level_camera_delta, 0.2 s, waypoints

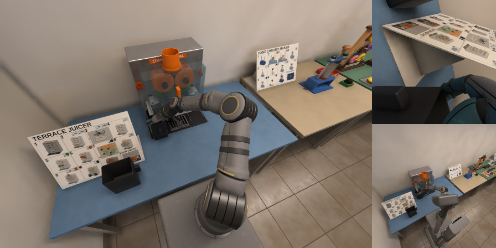R -161 637 543, -16 86 48, -93 2 -36, 81, tips 12 -17 100, 18 95 101, 3 95 102. Base. Camera 786, 0 77 64, 100 0 0

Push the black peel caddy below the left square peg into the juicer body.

R518501463500500500500t500500500i500500500m500500500 B500500500
